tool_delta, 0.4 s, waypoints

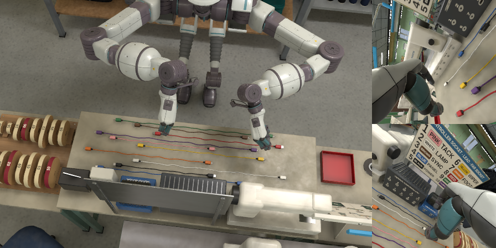R -65 1432 663, -16 99 0, -14 -3 -99, 43, tips 22 10 153, 22 93 154, 8 54 93. L 389 1596 663, 57 81 -12, 6 10 99, 43, tips 21 -10 153, 22 -93 155, 8 -54 93. Base. Camera 1757, 1 91 42, 100 -1 0

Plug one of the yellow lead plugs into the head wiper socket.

R483495551499489501477t500518500i501489500m500500500 L510495513500500500477t500482500i501511500m500500500 B500500500
